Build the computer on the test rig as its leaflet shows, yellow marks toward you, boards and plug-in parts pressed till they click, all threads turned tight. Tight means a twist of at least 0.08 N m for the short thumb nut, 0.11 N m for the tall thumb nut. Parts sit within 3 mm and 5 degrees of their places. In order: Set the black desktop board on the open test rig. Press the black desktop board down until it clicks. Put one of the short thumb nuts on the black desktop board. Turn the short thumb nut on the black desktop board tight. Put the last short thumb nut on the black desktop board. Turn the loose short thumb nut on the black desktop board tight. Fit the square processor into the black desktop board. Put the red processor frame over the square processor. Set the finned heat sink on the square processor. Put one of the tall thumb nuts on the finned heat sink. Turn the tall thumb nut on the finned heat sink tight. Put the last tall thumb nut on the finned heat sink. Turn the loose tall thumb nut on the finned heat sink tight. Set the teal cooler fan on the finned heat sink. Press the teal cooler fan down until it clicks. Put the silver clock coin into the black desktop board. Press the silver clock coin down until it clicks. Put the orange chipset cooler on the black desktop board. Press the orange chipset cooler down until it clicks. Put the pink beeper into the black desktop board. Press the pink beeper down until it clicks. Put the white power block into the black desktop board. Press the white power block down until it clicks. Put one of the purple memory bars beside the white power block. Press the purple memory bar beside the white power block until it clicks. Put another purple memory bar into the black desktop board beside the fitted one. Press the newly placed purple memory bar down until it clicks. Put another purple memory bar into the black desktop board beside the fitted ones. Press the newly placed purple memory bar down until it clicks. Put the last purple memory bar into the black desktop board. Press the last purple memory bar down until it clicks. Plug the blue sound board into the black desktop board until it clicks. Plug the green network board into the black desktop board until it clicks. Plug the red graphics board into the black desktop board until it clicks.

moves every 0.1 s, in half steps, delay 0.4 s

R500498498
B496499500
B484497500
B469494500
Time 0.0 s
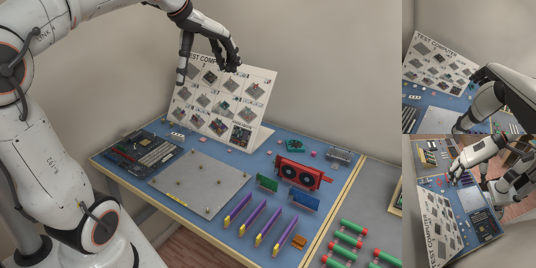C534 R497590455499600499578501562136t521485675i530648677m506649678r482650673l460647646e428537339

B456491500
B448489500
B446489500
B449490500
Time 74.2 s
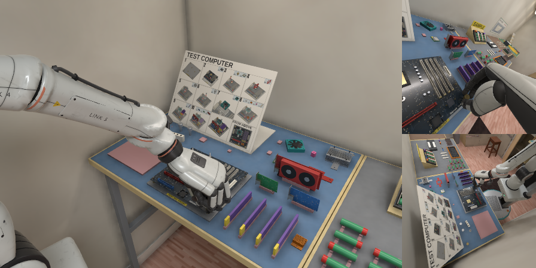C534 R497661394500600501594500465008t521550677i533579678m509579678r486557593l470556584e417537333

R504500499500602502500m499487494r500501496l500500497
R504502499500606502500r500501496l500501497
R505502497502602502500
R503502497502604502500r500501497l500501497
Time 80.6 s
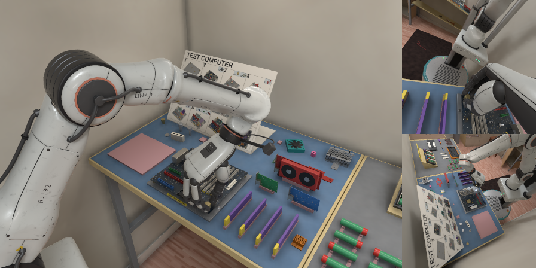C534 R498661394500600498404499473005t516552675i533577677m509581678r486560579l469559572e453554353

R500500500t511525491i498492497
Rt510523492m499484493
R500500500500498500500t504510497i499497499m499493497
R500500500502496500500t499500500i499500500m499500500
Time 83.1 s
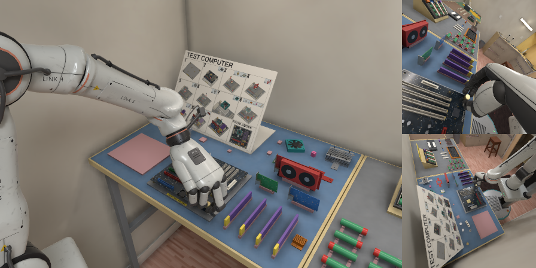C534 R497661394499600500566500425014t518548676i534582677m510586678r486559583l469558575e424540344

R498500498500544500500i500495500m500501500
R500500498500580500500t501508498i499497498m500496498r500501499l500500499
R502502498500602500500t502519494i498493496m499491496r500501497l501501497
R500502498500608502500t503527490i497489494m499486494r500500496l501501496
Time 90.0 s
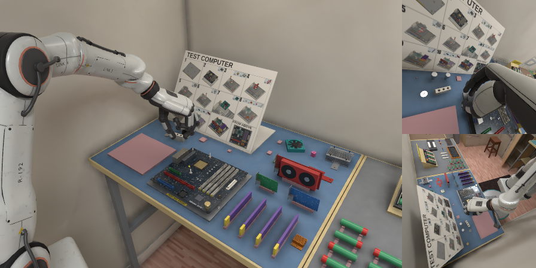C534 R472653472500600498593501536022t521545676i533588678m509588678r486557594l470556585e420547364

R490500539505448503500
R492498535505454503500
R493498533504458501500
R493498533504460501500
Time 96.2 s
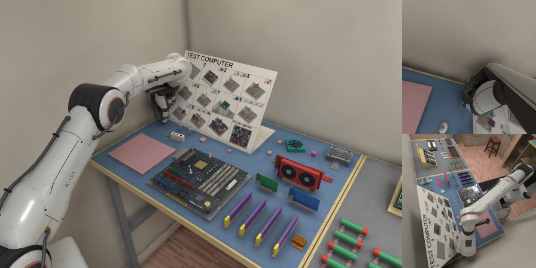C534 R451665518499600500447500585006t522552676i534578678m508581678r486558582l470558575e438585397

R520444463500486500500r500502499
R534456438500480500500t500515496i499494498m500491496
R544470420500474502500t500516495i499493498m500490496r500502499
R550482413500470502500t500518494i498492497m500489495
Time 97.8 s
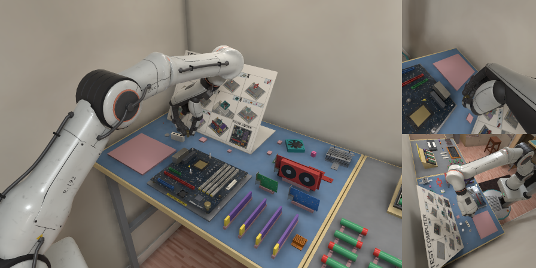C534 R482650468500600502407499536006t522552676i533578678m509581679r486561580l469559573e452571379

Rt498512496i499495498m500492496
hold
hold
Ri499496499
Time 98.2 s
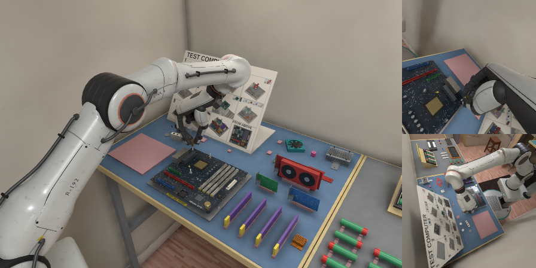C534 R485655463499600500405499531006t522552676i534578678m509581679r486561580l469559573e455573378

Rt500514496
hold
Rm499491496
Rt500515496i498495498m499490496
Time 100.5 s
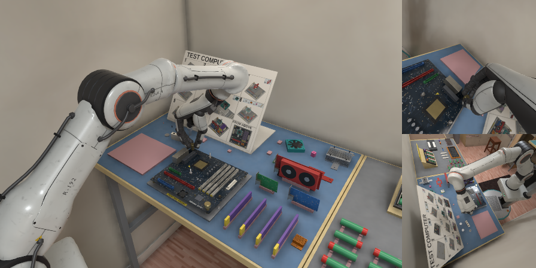C534 R484659464500600498415501553006t521552676i534577678m509581678r486561580l469559573e453567374

R500498498503580497500
R500498498503572497500
R502498498503560497500
R502498498501552496500
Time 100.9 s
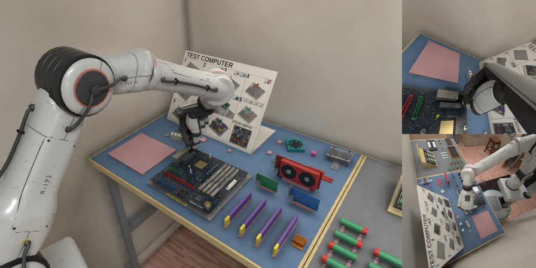C534 R484659464499600498466502594006t521552676i534577678m509581678r486561580l469559573e442552362

R502498498501546496500
R502498498501540496500
R502498498500534498500
R502498498500530498500
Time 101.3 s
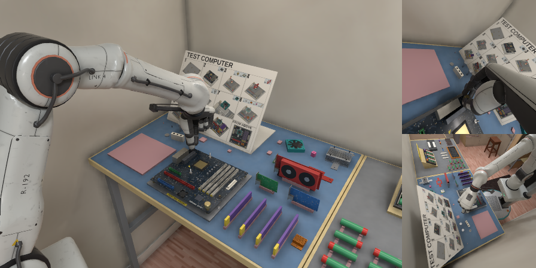C534 R484659464498600499514502599006t521552676i534578678m510581678r486561580l469559573e433546356

R502498500500530498500
R502498500500530498500
R500498498500530498500
R500498498500530498500
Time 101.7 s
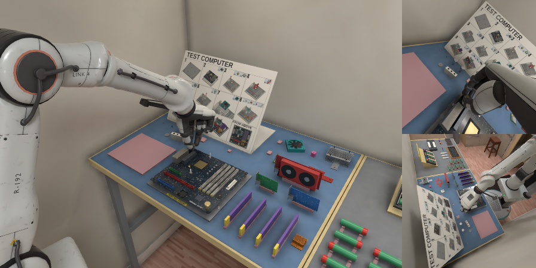C534 R484659464499600499541501591006t521552676i534578678m510581678r486561580l469559573e429544354

R500498498498534500500
R500498498498540500500
R500498498500546498500t501518494
R500498498500556498500
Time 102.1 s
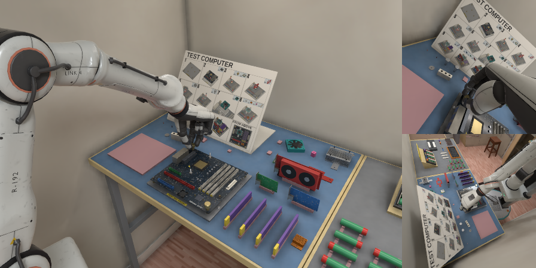C534 R484659464499600500561501580006t521552676i534577677m510581678r486561580l469559573e427544354

R502498498500566498500
R502498498498576498500
R502498498498584500500
R502498498498590500500
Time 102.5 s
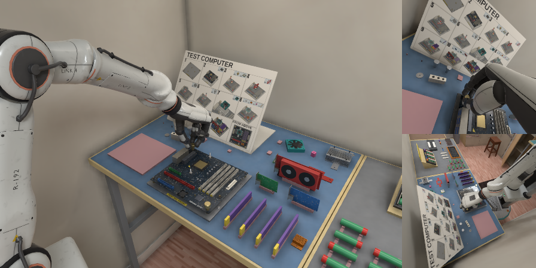C534 R484659464499600500584501554006t521552676i534577678m510581679r486561580l469559573e425545358

R502498498498594500500
R500500498498588500500
R498500498498556500500
hold
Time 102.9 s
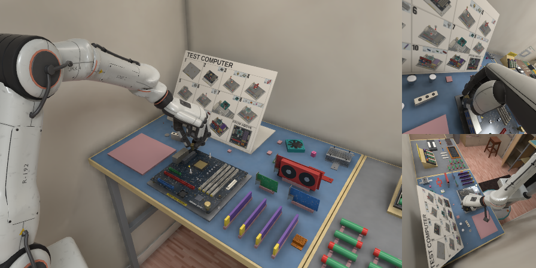C534 R484659464500600500600500495006t521552676i534577677m510581678r486561580l469559573e424551370

hold
R499500496500500502500
hold
Rt501515495i499495498m499491496
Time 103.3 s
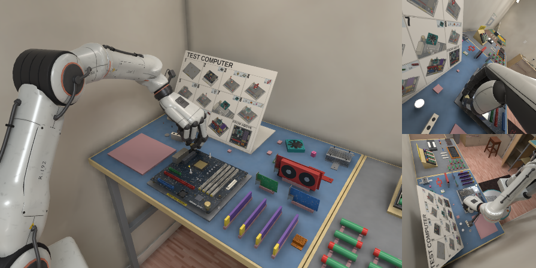C534 R484659464501600500588499453006t521552676i534577677m510581679r486561580l469559573e426560381

R499498496500498500500t500506498i499498499m500496498
R501498496502496500500t500499500i500501500m500501500
R499498496502488500500t500499500i500501500
R499498496500474500500t500499500i500502500m500502500
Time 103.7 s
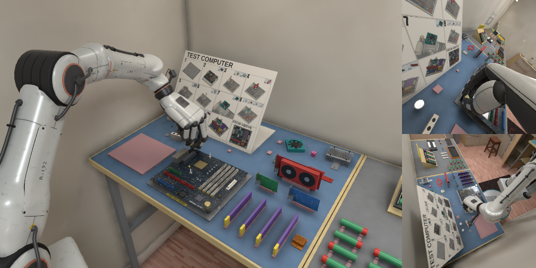C534 R484659464500600500588500453006t521552676i534577677m509581679r486561580l469559573e426560381

R499496496500448500500t500498500i500502500m500503500
R501494496500422500500t500497500i500504500m500504500
R499492496500410500500t500497500
R499494496502406500500i500502500
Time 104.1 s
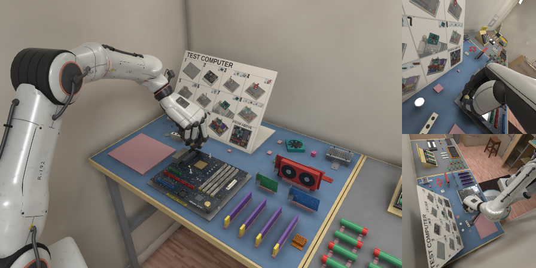C534 R484659464500600500593500462010t521549677i534579678m509583679r486561580l469559573e425558378

R499496496502410500500t500501500i500502500r500497504l500499502
R499496496502426498500i500502500m500500499r500498504l501497508
R499496496504438501500r500497509l500499506
R499496496504448501500m500499500r500500506l500499503
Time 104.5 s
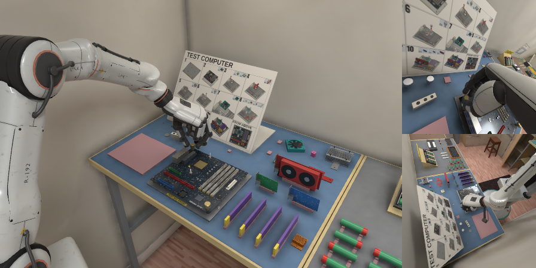C534 R485659464500600499597501525018t521546677i534583678m509587679r486561580l469559573e424547364

R503496497502456500500r500500505l500500502
R500496498502462500500r500500503l501500502
R503496497502466500500l501500502
R503496497502468500500r500499502l501500502
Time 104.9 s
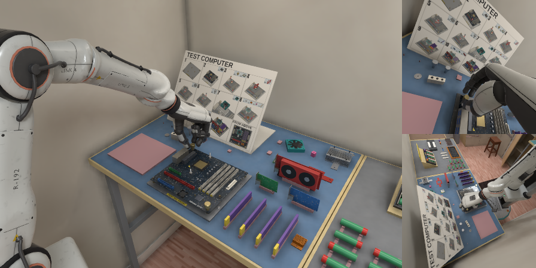C534 R484659463500600499574501568016t521548677i534585678m509586678r486558588l469557579e425544356

R500496498502470500500r500499502
R500496498502470502500t500499500l500499502
R501498496502470502500
R503498497502468500500
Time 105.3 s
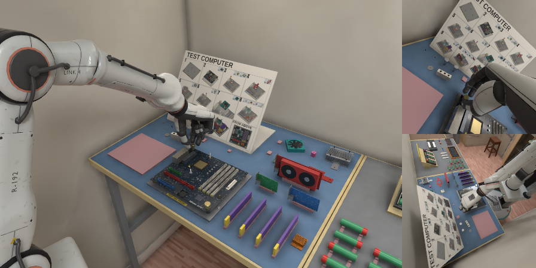C534 R484659463500600499553501585016t521548677i534585678m509586678r486558591l469557582e427544354

R502496498502464500500
R500496498502460502500l501500500
R500496498502452502500l501500501
R502496498502444500500
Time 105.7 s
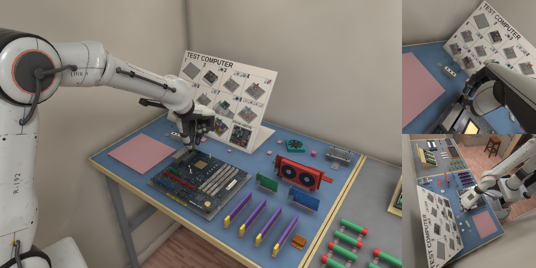C534 R484659463500600499532501595016t522548676i534585678m509586678r486557593l469556583e430544354

R502498500502436500500
R502498498502424502500
R502498498500416502500
R504498499500412502500
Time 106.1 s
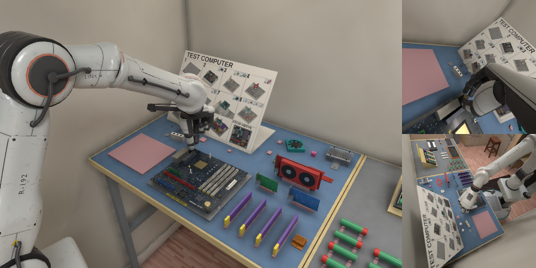C534 R484658463500600499496501600016t522548677i534585678m509586678r486557593l470556584e436547357

R502500498500410502500r500500501
R502504498500412502500i500501500
R500504498497416503500
R500502498497442503500
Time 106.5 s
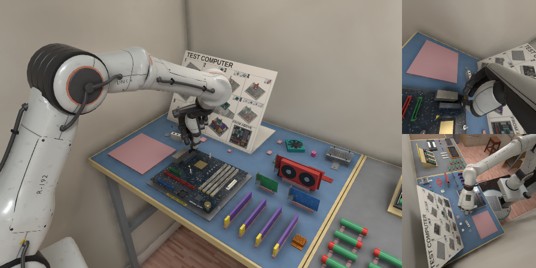C534 R484658464501600500439500579016t522547677i534585678m509586678r486557593l470556584e446557366

R500500500498476502500
hold
hold
Rt500501500m500498499
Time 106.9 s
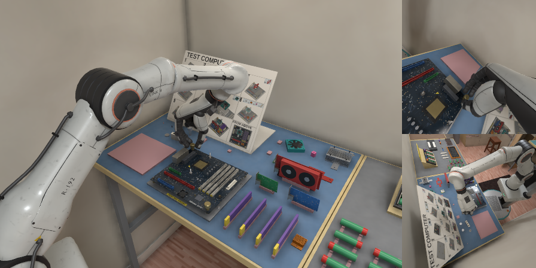C534 R485659464500600501406500533017t522547677i534586678m509586678r486557594l470556584e455572378

R500498498500502502500t500505500i500496500m500494499
R500498498500510500500
R501500496500520500500t500505500i500496500m499495500
R499498496502546500500t500499500i500496500m499501500
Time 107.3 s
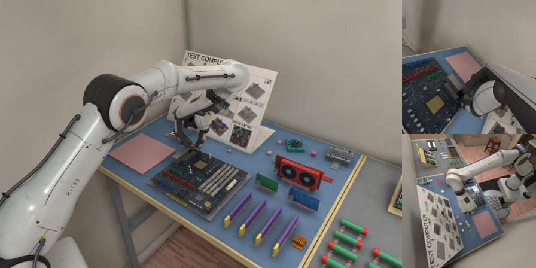C534 R485659464500600500405500531017t522547677i534586678m509585678r486557594l470556584e455573379

R499498496502572500500i499496500
R499496496502586498500t500506498i499499500m500497499r500500499
R500496498502590498500t501515496i499498499m500493498r500501496l500500497
R500496498502590498500t502520494i498493497m500490496r500500496l501500496
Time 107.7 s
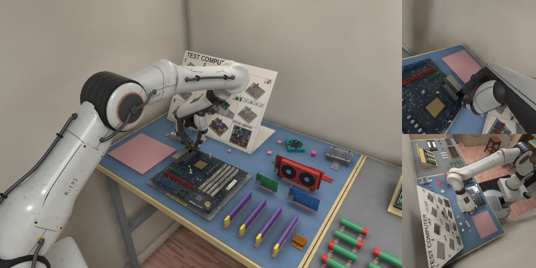C534 R485659464499600499412500548010t521550677i534581678m509581678r486557594l470556584e454569375

R500496498503584497500t502520494r500500496l501501496
R498494498503580497500i498492497r500500496l501501496
R500494498505566497500m499491496r500500496
R500494500503556497500t504518494r500501496l500501497
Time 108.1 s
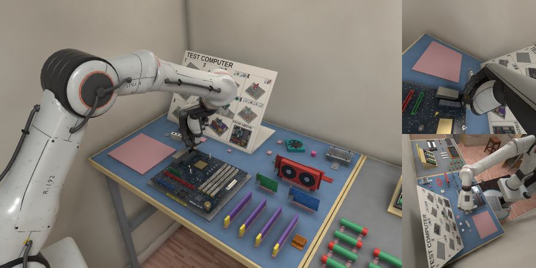C534 R484659464498600498460501592007t522552677i534581678m509580678r486557590l470556582e444553363

R500494500501548496500r500501496l500501497
R500494500501544496500
R500494500500538498500i498491497r499501496l500501497
R500494500500532498500
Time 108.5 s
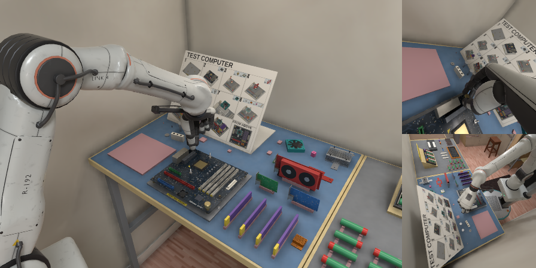C534 R484660463498600499511501599006t521552677i534581678m509580678r486557586l470557577e434546356

R502494500500530498500
R500494500500530498500r500502498l500501498
R500494500500528498500
R500494500500530498500
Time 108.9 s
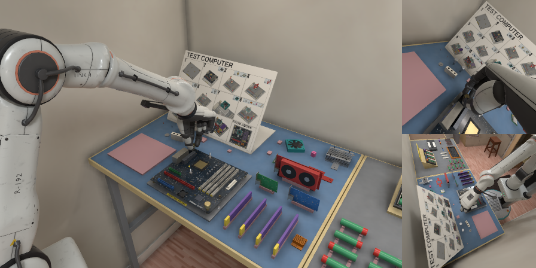C534 R484660463498600499540501592006t521552677i534581678m508580678r486559581l469558574e430544354

R500494500500532498500
R500494502500536498500
R500494502500540498500
R500494502498548498500
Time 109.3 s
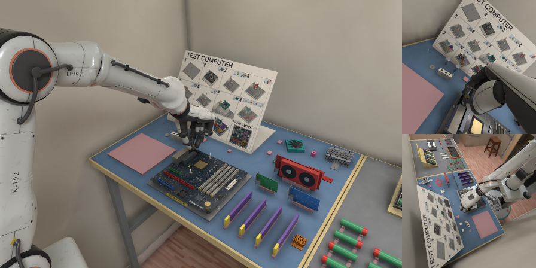C534 R484660463498600500559501581006t521552677i533580678m508580678r486560579l469559572e427544354

R500494500498560498500
R502494500500570498500
R502494500500580498500
R502494500498590500500
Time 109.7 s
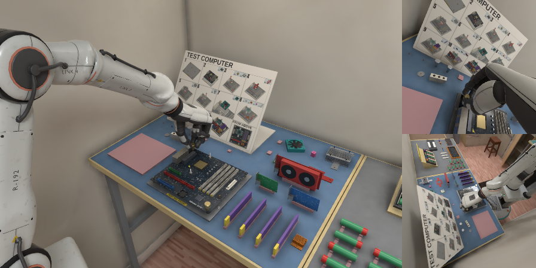C534 R484660463499600500582501558006t521552677i533580678m508580678r486560579l469559572e425544357

R502494500496592499500
R502494500496594499500
R502494498498572500500
R502494498498536500500
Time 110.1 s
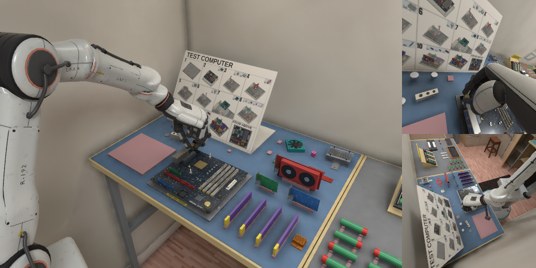C534 R484660464499600501600501502006t521552677i533580678m508579678r486560579l469559572e424550368

hold
hold
R503494497500498500500t503515496i499494498m500494498
R503494497500494500500t501505499i500498499m500498499
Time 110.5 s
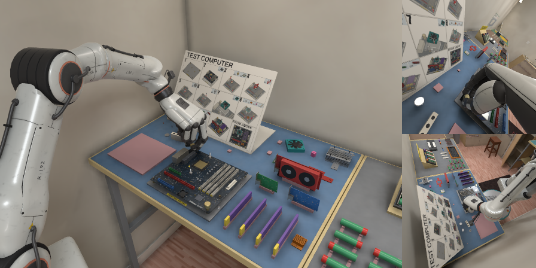C534 R484660464500600501588501453006t521552677i533580678m508579678r486560579l469559572e426560381

R502494498500486498500t500499500i500501500m500501500
R502494498500472498500i500501500
R500492498500444500500t500499499i500502500m500502500
R501490496500420500500t500499499i500503500m500503500
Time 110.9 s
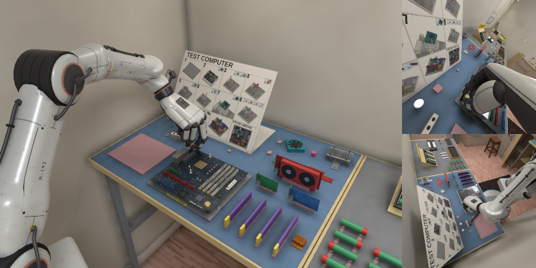C534 R484659464499600500589501454007t521551677i534580678m509579678r486560579l469559572e426560380

R499490496500408498500t500498499i500503500m500504499
R499494496502408498500m500503500
R497498495502416500500m500501500
R499498494502428500500i500501500m500501500r500500504l501498505
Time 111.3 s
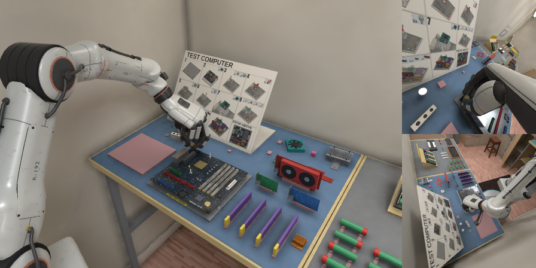C534 R485659464500600499600500492013t521548677i534582678m508582678r486560579l469559572e424552371

R499496494502438500500t500501500r500498505l500498505
R501496496502450500500r500498510l501497508
R501496496502458500500r500498507
R501498496502464500500r500499506l501499505
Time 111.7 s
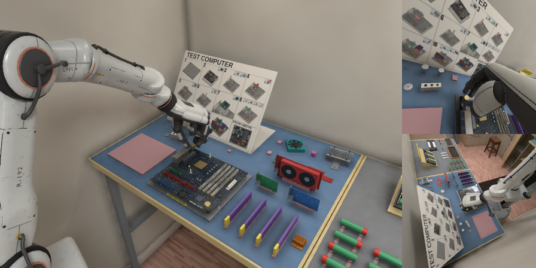C534 R484659464500600499585501553017t521546676i534584678m508585678r486560580l469559573e425545358

R501498496502468500500
R501498496502470502500r500500503l500500503
R501498496502470502500
R501498496502470502500
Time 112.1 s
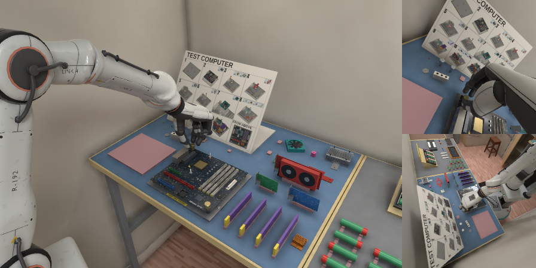C534 R484658464501600499562500578016t521547676i534585678m508586677r486557590l470556581e426543354

R501498496502470502500
R500498498502466500500l501500500
R500498498502462500500
R500498498500458502500
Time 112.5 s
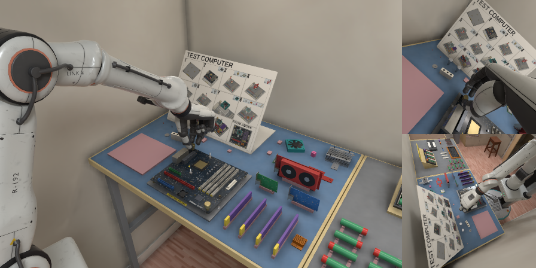C534 R484658463500600499542500591016t521548676i534585678m508586677r486557593l469556584e429544354

R498498498500452502500
R500496500502446502500
R500498498502434502500r500500501
R500498498500422502500
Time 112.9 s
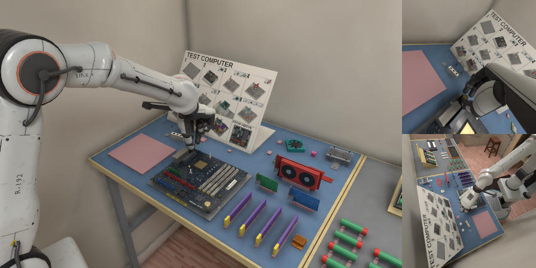C534 R484658463500600500516500599016t521548676i534585678m508586677r486557593l470556584e432545355

R500500498500414502500
R500500498499412504500
R501502496499410504500
R501504496497412503500
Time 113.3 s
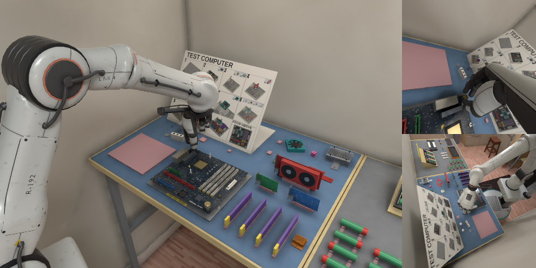C534 R484658464501600500466500594016t521548676i534585678m508586677r486557594l470556584e441551361

R500504498498418502500
R498504498498444502500
R498502498495480503500
R498498498
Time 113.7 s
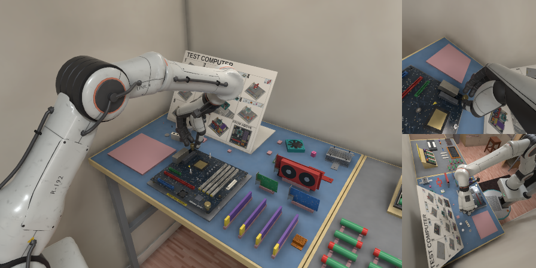C534 R485658464501600502415500553016t521548676i534585678m508586677r486557594l470556584e452565373

R498498498498500502500
hold
Ri500499500
R501498496500502500500t500503500i500496500m500496500
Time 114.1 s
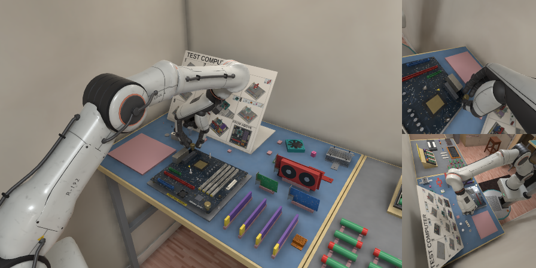C534 R485659464500600500405499531016t521548676i534585678m508586677r486557594l470556584e455574379

hold
R498498498500508500500t500504500i500496500m501496500
R498500498500518500500t500503500i500495500m500501500
R500498498500542500500t501502500i500499500m500499500
R500498498502568500500t501509497i499497498m500496498r500500497l500500498
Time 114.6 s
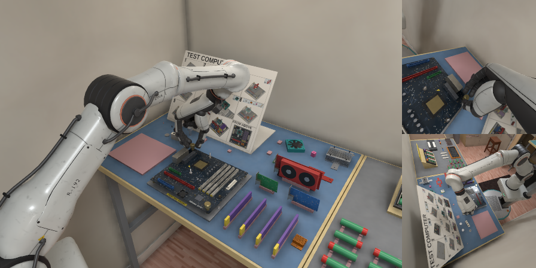C534 R485659464499600500405499531013t521549676i534583678m508584678r486557594l470556584e455574379

R498496498502582498500t502515495i498494497m500493497r500500496l501500496
R499496496502590498500t502517494i498493497m500493497r500500496
R498494498504590499500t502517494i498492497m499493497r499500496l501501496
R498494498504584499500r499500496l501501496
